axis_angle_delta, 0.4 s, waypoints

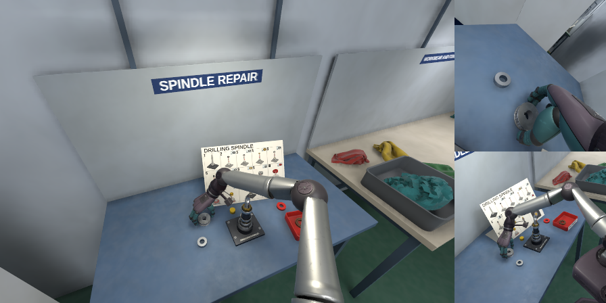R 522 311 20, 0 0 -100, -51 86 0, 63, tips 15 7 125, 23 87 125, 7 83 126, -10 41 66, -21 39 59. Base. Camera 31 162 765, 81 7 -58, 8 -100 0

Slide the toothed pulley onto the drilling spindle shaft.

position: 0.1 0.0 -0.4; rotation: -0.09 0.17 0.98 0.6; gripper: 5.2; thumb: 0.0 0.4 0.0; index: 0.0 -0.7 0.0; middle: 0.0 -0.9 0.0; ring: 0.0 0.0 0.0; little: 0.0 0.0 0.0
base: 0.0 0.0 0.0
